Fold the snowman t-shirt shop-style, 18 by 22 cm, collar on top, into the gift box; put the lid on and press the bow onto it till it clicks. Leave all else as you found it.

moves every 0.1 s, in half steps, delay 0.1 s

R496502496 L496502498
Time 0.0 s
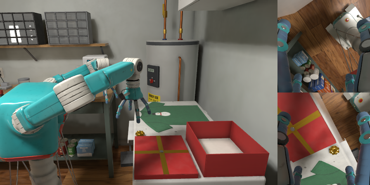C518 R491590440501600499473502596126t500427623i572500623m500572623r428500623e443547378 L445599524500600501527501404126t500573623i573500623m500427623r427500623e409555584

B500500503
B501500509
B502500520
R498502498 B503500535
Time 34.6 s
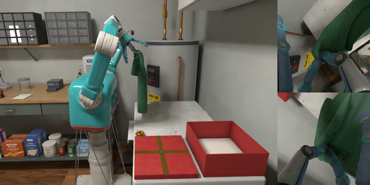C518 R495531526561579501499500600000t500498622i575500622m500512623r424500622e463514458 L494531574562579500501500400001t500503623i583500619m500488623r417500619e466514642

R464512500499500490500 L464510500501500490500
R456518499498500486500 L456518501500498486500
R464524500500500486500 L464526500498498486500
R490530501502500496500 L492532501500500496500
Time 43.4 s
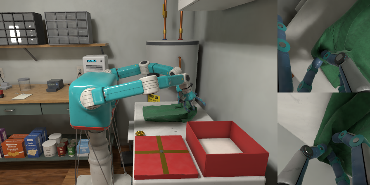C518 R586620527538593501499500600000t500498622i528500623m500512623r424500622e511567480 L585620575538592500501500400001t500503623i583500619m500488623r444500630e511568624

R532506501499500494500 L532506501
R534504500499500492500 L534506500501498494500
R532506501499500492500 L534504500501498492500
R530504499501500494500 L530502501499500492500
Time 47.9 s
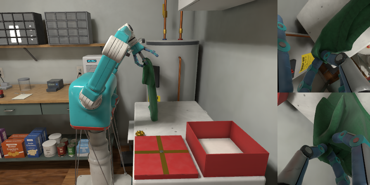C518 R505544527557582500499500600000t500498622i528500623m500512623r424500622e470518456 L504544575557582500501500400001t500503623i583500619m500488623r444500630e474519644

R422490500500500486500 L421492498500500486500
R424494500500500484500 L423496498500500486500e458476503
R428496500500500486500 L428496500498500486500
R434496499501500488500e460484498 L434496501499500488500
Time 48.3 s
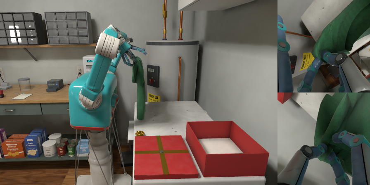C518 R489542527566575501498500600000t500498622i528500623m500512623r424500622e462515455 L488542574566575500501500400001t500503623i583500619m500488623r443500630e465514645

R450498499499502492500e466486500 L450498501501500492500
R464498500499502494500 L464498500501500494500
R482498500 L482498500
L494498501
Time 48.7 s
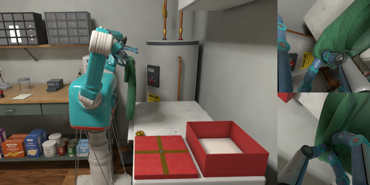C518 R481542526569572500499500600000t500498622i528500623m500512623r424500622e457513455 L480542574570572500500500400001t500503623i583500619m500488623r443500630e461512644

R500498500
L500498500
hold
hold
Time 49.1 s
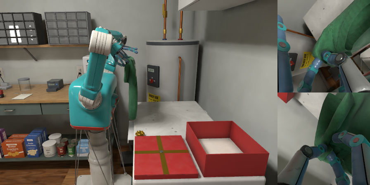C518 R481542526569572501499500600000t500498622i528500623m500512623r424500622e457513455 L480542574569572500500500400001t500503623i583500619m500488623r443500630e461512644

hold
hold
hold
hold
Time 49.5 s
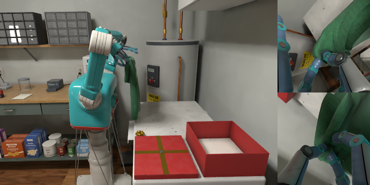C518 R481542526569572501499500600000t500498622i528500623m500512623r424500622e457513455 L480542574569572500500500400001t500503623i583500619m500488623r443500630e461512644

hold
hold
hold
hold
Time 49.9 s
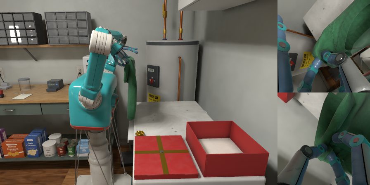C518 R481542526569572501499500600000t500498622i528500623m500512623r424500622e457513455 L480542574569572500500500400001t500503623i583500619m500488623r443500630e461512644

hold
hold
hold
hold
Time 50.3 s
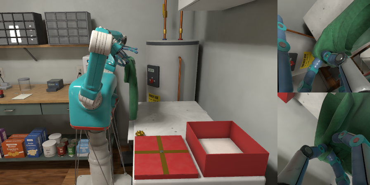C518 R481542526569572501499500600000t500498622i528500623m500512623r424500622e457513455 L480542574569572500500500400001t500503623i583500619m500488623r443500630e461512644

hold
hold
hold
hold
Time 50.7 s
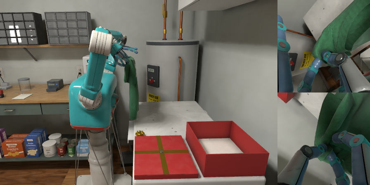C518 R481542526569572501499500600000t500498622i528500623m500512623r424500622e457513455 L480542574569572500500500400001t500503623i583500619m500488623r443500630e461512644

hold
hold
hold
hold
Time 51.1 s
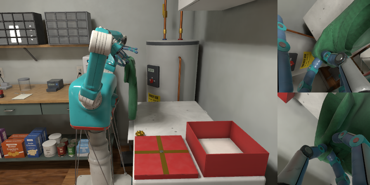C518 R481542526569572501499500600000t500498622i528500623m500512623r424500622e457513455 L480542574569572500500500400001t500503623i583500619m500488623r443500630e461512644

hold
hold
hold
hold
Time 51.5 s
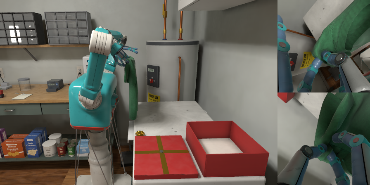C518 R481542526569572501499500600000t500498622i528500623m500512623r424500622e457513455 L480542574569572500500500400001t500503623i583500619m500488623r443500630e461512644

hold
hold
R506508499500500502500 L506510499500498502500
R516522500499500508500 L516522500499498508500
R528536499500500514500 L528534501499500512500
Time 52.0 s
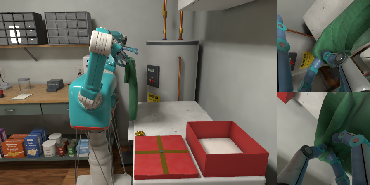C518 R482545526567574500499500600000t500498622i528500623m500512623r424500622e458513455 L482545574568574501501500400001t500503623i583500619m500488623r443500630e463513644

R534544500500500516500 L534542500500500516500
R538544500500500516500 L536546500500500518500
R538544500500500516500 L538544500500500516500
R540544500500500516500 L540542502500500516500
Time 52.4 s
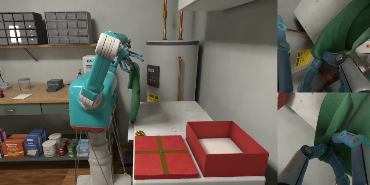C518 R490555526558582500499500600000t500498622i528500623m500512623r424500622e466517454 L490555574558581501501500400001t500503623i583500619m500488623r442500630e471518645

R542542499500500516500e532520495 L542540499500500516500e531522507
R542540499502500516500e530520497 L544540499500500516500
R542538499502500516500e532522499 L542540501500500516500
R544538499500500516500 L544540501500500516500
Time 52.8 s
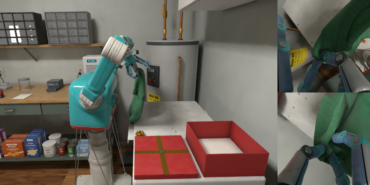C518 R499565526547588501499500600000t500498622i528500623m500512623r424500622e473522454 L499565574547588500501500400001t500503623i583500619m500488623r442500630e478523646

R546540501500500516500 L544538501500500516500
R544540499500500514500 L544538499500500514500
R542538499500500514500 L544538499500500514500
R542538499499500512500 L544538501499500512500
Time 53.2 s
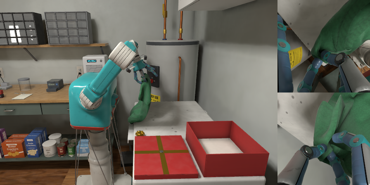C518 R509574527536593501499500600000t500498622i528500623m500512623r424500622e481528454 L509574574537593500501500400001t500503623i583500619m500488623r442500630e485529646

R544540499499500512500 L544538501499500512500
R544540501499500512500 L542538499499500512500
R544538501501500512500e525522507 L544538499499500512500
R544538499501500512500 L544538501499500512500
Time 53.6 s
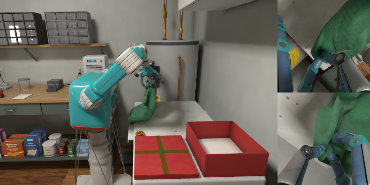C518 R519583527527596501499500600000t500498622i528500623m500512624r424500622e488534456 L518583574527596500501500400001t500503623i583500619m500489623r442500630e492536646

R542538499499500510500 L542538501501500512500
R544538499499500510500 L544538501501498510500
R544538499499502512500 L544536499499498510500e521524490
R544538499501502512500 L544538499499500512500e521526488
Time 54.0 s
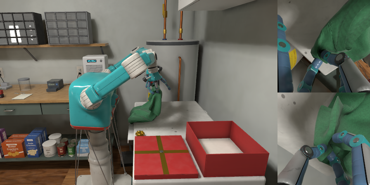C518 R529592527518598500499500600000t500499622i528500623m500512624r424500622e494540458 L528592575519598500501500400001t500503623i583500619m500489623r442500630e497542644

R544536501501500510500 L544538501499500512500
R544538499499500510500 L544538501499500510500
R544538499499500510500 L546536501499500508500
R544538499501500510500 L544536501501500510500
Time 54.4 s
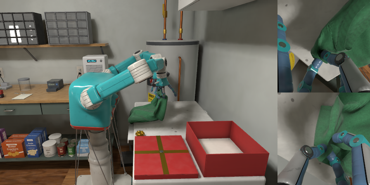C518 R539601527510600500499500600000t500499622i528500623m500512624r424500622e500547462 L538601575510599500501500400001t500503623i583500619m500489623r442500630e502549641

R544536499501500510500 L544536499501500510500
R544536499499500510500 L546536499499500510500r498500499
R546536501499500510500e522530534 L546536501499500510500
R546536501499500508500 L546534501499500510500
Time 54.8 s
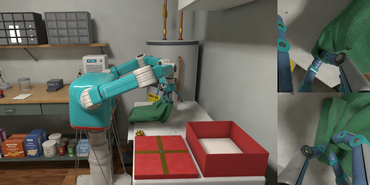C518 R549610527501600500499500600000t500499622i528500623m500512624r424500622e505554468 L548610575502600500501500400001t500503623i583500619m500489623r443500630e506557635

R546534499501500508500 L546532501501500508500r495500499
R548532499501500510500 L548532501501500508500
R548528499499500508500 L550530501501500508500r495500499
R546526501499500506500 L546526501499500508500r498500499
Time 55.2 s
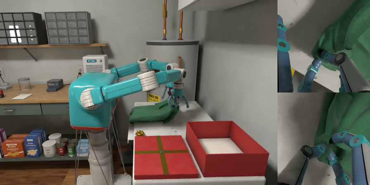C518 R559617527494600500499500600000t500499622i528500623m500512624r424500622e510563477 L559617575494600500501500400001t500503623i583500619m500489623r441500629e510564626

R542522499499500506500 L542520499499500506500
R532516501501500506500 L532516501500498504500r503500500
R522508500 L522510502500498502500r507500501
R510502499 L512502501500500502500r508500501
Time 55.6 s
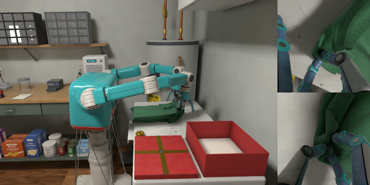C518 R567622527489599500498500600000t500499622i528500623m500512624r424500622e511569487 L566622575490599499501500400001t500503623i583500619m500489623r443500629e511570616

R502498500 Lr508500500
Lr507500500
Lr507500499
Lr507500499
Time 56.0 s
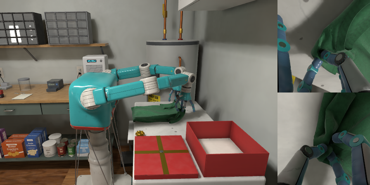C518 R567622527490599500498500600000t500499622i528500623m500512624r424500622e511570488 L567622575489599500501500400001t500503623i583500619m500489623r453500630e511571614

Lr507500499
Lr508500498
Lr507500498
R504498500 L502500502500500496500r507500497
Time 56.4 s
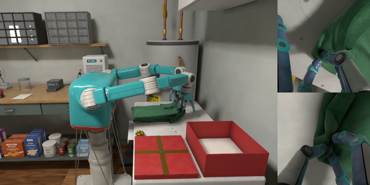C518 R567622527490599500499500600000t500499622i528500623m500512624r424500622e511570488 L567622575490599500501500400001t500503623i583500619m500489623r463500628e511570614

R510500499500500496500 L508502501501500494500r507500497
R514504500499500494500 L514504502501500494500r507500497
R516506498499500492500 L518504500499500492500r505500497
R518508498499502490500 L518508500499500492500
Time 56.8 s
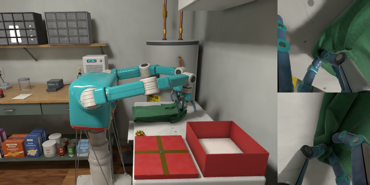C518 R571623527494600500499500600000t500499622i528500623m500512624r424500622e511571490 L570623575494600500501500400001t500503623i583500619m500489623r471500624e511571614

R518508500499500490500 L518508500501500492500
R516510500499500492500 L516510500501500492500
R516510500501500492500 L516510500499498490500
R514512500501500492500 L514512500499498490500
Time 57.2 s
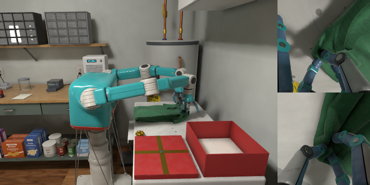C518 R575626527500600500499500600000t500499622i528500623m500512624r424500622e512573491 L574626575501600500501500400001t500503623i583500619m500489623r472500623e512573612

R514512498499500492500 L514512500501500492500
R512512499499500492500 L512512501501500494500
R510512499499500494500 L510510501499500494500
R508508499500502496500 L508508501499500494500
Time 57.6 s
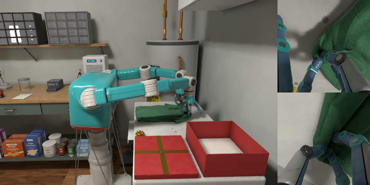C518 R578629527505600500499500600000t500499622i528500623m500512624r424500622e512574491 L577629575506600500501500400001t500503623i583500619m500489623r472500623e512575612

R504506500500500496500 L504506500
L500502500
hold
hold
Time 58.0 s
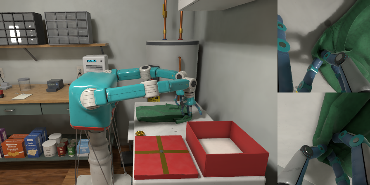C518 R579630527507600500498500600000t500499622i528500623m500512624r424500622e512575491 L578630575507600500501500400001t500503623i583500619m500489623r472500623e512575612

hold
Lt500485486m500524482
Lt500510497m500491499
Lt500513498
Lt500519501m500488501
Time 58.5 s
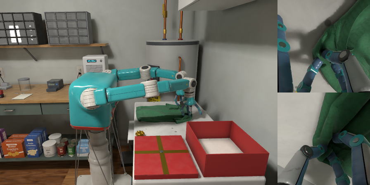C518 R579630527507600500498500600000t500499622i528500623m500512624r424500622e512575491 L578630575507600500501500400011t500510620i583500619m500485621r472500623e512575612

Lt500521503m500485502
Lm500487502
hold
hold
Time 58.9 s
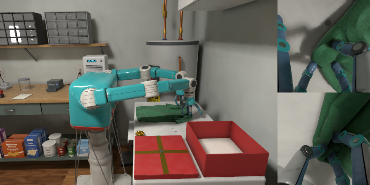C518 R579630527507600500498500600000t500499622i528500623m500512624r424500622e512575491 L578630575507600500501500400046t500530623i583500619m500471623r472500623e512575612

Lm500498500
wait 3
Rt500513487m500472478
Rt500488498m500504498
Rt500486499m500510500
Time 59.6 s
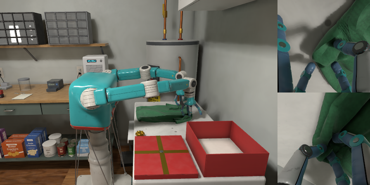C518 R579630527507600500498500600002t500495621i528500623m500510622r424500622e512575491 L578630575507600500501500400049t500531623i583500619m500469623r472500623e512575612

Rt500480502m500511501
Rt500479503m500514502
Rm500514501
hold
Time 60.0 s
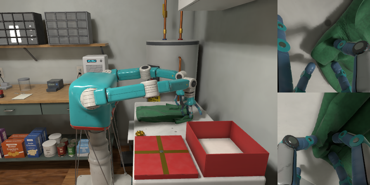C518 R579630527507600500499500600040t500471623i528500623m500525623r424500622e512575491 L578630575507600500501500400049t500531623i583500619m500469623r472500623e512575612

Rt500497500
hold
hold
hold
R500476500 L498478500
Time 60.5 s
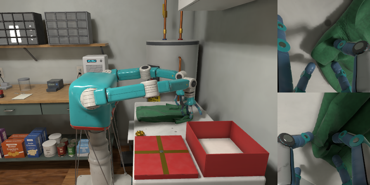C518 R579630527507600500499500600049t500469623i528500623m500532623r424500622e512575491 L578630575507600500501500400049t500531623i583500619m500469623r472500623e512575612

R498454498 L498460500
R495440494e494466503 L496450502
R491438487 L496454504
R481442476500500502500 L495462511
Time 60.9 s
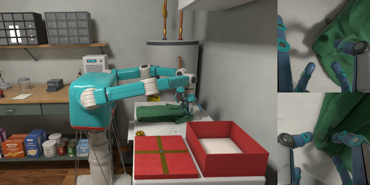C518 R579621526507600500499500600050t500468623i528500623m500532623r424500622e511569491 L578623575507600500501500400049t500531623i583500619m500469623r472500623e511571611

R468450463 L492470515
R456452448500500502500 L486474520500500502500
R445456440 L484478522
R441462434500500502500e469458401 L484482522
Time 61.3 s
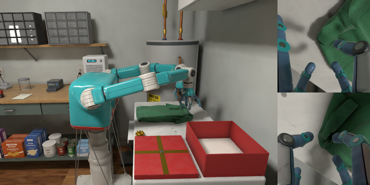C518 R571611517506600500499500600050t500468623i528500623m500532623r424500622e508560472 L576617579506600500501500400049t500531623i583500619m500469623r472500623e511567618

R438468432500500504500 L484484524
R438472432 L482486524
R441476436 L482486522500500502500
R445480438500500502500 L484486520
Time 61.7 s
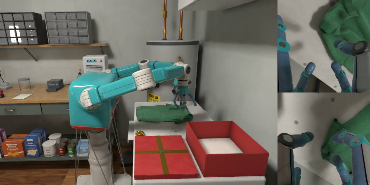C518 R558605502504600500499500600050t500468623i528500623m500532623r424500622e500553453 L573614584506600500501500400049t500531623i583500619m500469623r472500623e510564626

R447482441500500504500 L486488518500500502500
R447484441e456486442 L488488517500500504500
R447486439 L486488518
R447486439500500502500 L484488518500500502500
